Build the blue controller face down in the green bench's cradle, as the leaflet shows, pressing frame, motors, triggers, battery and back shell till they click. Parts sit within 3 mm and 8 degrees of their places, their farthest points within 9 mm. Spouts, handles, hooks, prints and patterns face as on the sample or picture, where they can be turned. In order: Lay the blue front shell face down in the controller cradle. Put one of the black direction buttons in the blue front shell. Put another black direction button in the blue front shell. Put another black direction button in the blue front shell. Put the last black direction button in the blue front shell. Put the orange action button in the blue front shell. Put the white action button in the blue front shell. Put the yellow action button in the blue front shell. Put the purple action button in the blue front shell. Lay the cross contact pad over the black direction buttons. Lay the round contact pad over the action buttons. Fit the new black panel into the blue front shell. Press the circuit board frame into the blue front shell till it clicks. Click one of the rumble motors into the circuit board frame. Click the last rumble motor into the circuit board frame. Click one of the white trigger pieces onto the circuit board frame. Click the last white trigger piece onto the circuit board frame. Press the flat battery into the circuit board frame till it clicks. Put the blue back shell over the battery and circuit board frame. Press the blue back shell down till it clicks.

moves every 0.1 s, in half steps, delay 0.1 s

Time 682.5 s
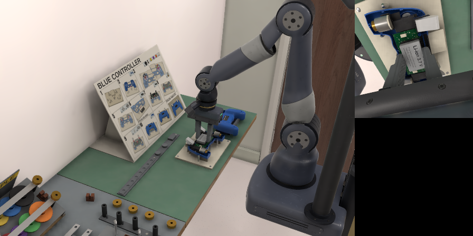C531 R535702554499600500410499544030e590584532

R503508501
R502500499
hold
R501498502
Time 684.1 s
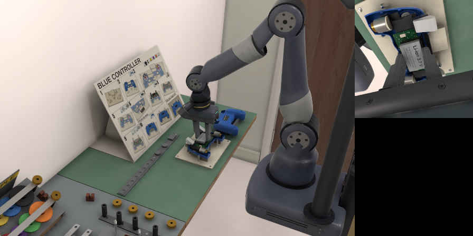C531 R535702554512599501412510547030e585585533

R500502500498500513500
R500502500498500517500
R501504502498500517500
hold
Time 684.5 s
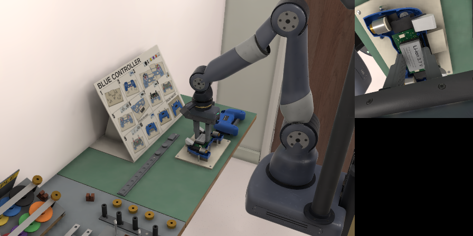C531 R534702553505600500412504547030e587584533

hold
hold
R498496501507496512500
R498492501510492522500
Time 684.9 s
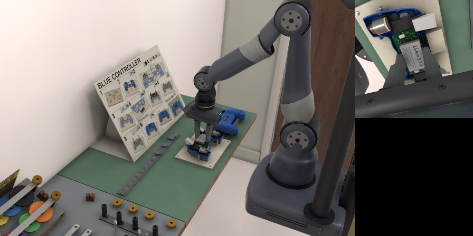C531 R534702554500600500412501547030e589584533

R499496503507492517500
R501504502
R500506500
R502502499
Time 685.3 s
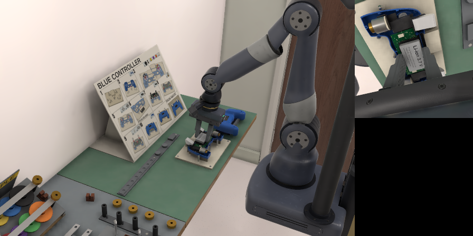C531 R534702554490599505410489543030e594583531

R503500501
R504502500
R503502498497500495500
R503502498496500489500
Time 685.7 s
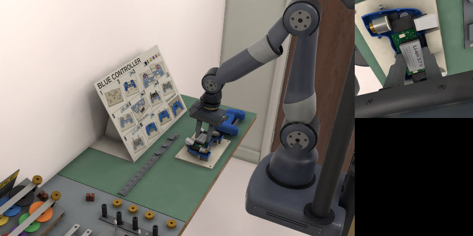C531 R534702554490599505410489543030e594583531

R502502499494500485500
R501502502493500488500
R501502502496502493500
hold
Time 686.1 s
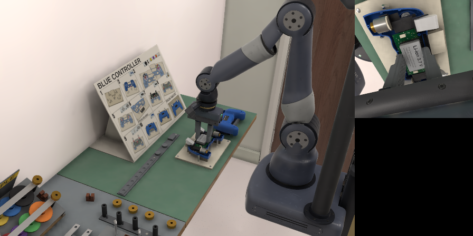C531 R535703553499600500410499543030e590584532

hold
R500508500
R500514500
R502516499
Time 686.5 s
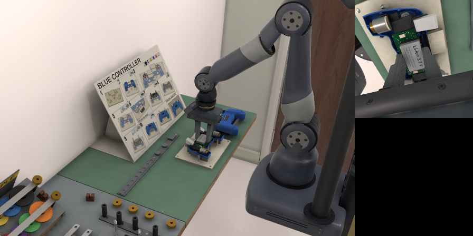C531 R535703553500600500410499544030e589584533

hold
hold
R502520499
R503522501
hold
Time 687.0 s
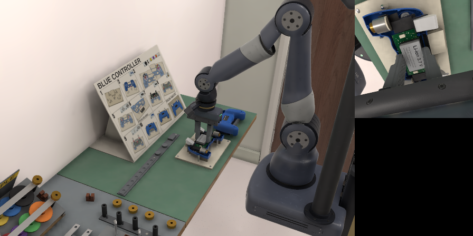C531 R535703553499600500410499544030e589584533

R500522500
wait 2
R500510500
R500502500499500498510
R500500500499500498507
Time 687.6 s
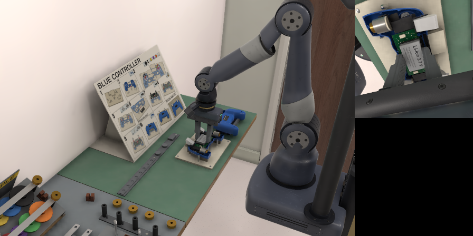C531 R535703553500600500410499544030e589584533

R498500501
hold
hold
hold
R500488500
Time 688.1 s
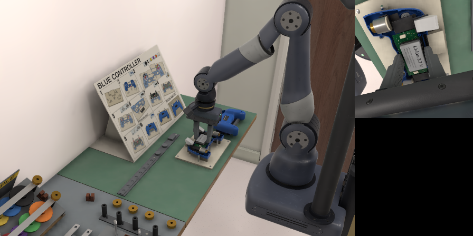C531 R534703553500600500410500544037e589584533

R501478502
R507464512
R517456530500498500512
R536466560
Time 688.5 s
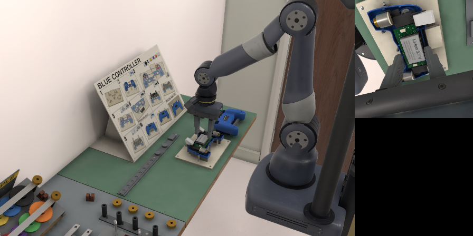C531 R535697555500600500410500543037e593583532

R550480589498496501517
R557492603
R560500608500496500510
R560504604502496499500
